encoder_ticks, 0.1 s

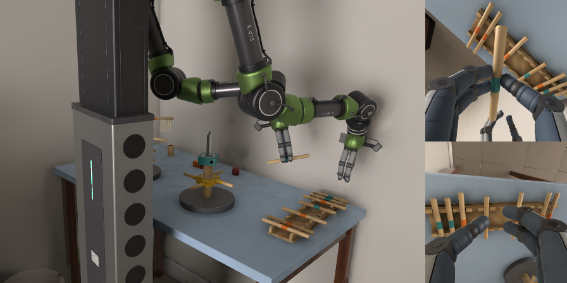R joints 18 12 80 19 -73 143, 529 -338 159, -24 0 -97, -92 -31 23, 16, tips 0 -17 145, 12 16 147, -12 16 147. L joints -54 13 86 -22 -89 -79, 388 -204 211, -8 -40 -91, 72 61 -33, 7, tips 0 13 145, 12 -12 146, -12 -12 146. Torso joints 817. Base. Camera -593 -967 582, 63 73 -26, 76 -65 4
2247,2183,2959,2265,1221,3675,16,0,-17,145,12,16,147,-12,16,147,1429,2196,3027,1793,1040,1144,7,0,13,145,12,-12,146,-12,-12,146,817,0,0,2048

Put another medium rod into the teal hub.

2162,2194,2870,2222,1398,3784,16,0,-17,145,12,16,146,-12,16,146,1444,2102,3101,1836,1026,1277,0,0,4,142,12,-4,143,-12,-4,143,817,0,0,2048
